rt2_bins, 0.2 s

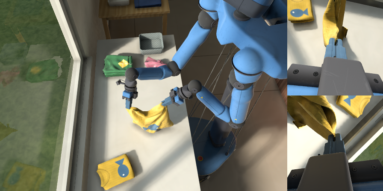R 613 14 360, 23 33 -91, 57 72 41, 4. L 402 61 384, 73 -12 -67, -17 -99 0, 5. Base. Camera 641 850 1676, -8 -56 -83, -98 22 -5

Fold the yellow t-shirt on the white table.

0 140 114 147 138 114 141 240 131 116 142 126 117 128 237 128 128 128
